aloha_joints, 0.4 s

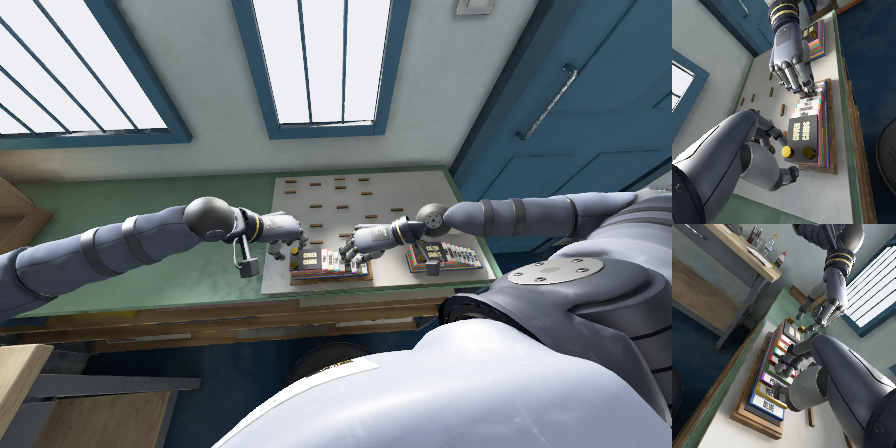R joints 26 80 -64 129 109 -19 -60, 336 -172 63, 12 32 -94, 31 89 34, 15, tips 15 32 124, 24 62 125, 6 62 125, -10 40 66, -21 39 59. L joints 76 32 -92 117 70 -50 9, 400 -29 110, 1 0 -100, -19 98 0, 21, tips 15 -22 125, 15 -72 125, 6 -43 74, -10 -40 66, -21 -39 59. Torso joints 698. Base. Head -23 55. Camera 116 -28 598, 53 -22 -82, -39 -92 0
[1.326, 0.560, -1.608, 2.044, 1.214, -0.879, 0.150, 0.21, 0.015, -0.022, 0.125, 0.015, -0.072, 0.125, 0.006, -0.043, 0.074, -0.010, -0.040, 0.066, -0.021, -0.039, 0.059, 0.461, 1.402, -1.125, 2.252, 1.896, -0.331, -1.044, 0.16, 0.015, 0.032, 0.124, 0.024, 0.062, 0.125, 0.006, 0.062, 0.125, -0.010, 0.040, 0.066, -0.021, 0.039, 0.059, 0.698, 0.000, 0.000, 0.000, -0.399, 0.958]

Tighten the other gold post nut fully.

[1.309, 0.562, -1.596, 2.078, 1.100, -0.916, 0.320, 0.22, 0.015, -0.022, 0.125, 0.015, -0.072, 0.125, 0.006, -0.044, 0.074, -0.010, -0.040, 0.066, -0.021, -0.039, 0.059, 0.465, 1.393, -1.132, 2.243, 1.877, -0.339, -1.026, 0.18, 0.015, 0.031, 0.125, 0.024, 0.062, 0.125, 0.007, 0.066, 0.128, -0.010, 0.040, 0.066, -0.021, 0.039, 0.059, 0.697, 0.000, 0.000, 0.000, -0.399, 0.958]
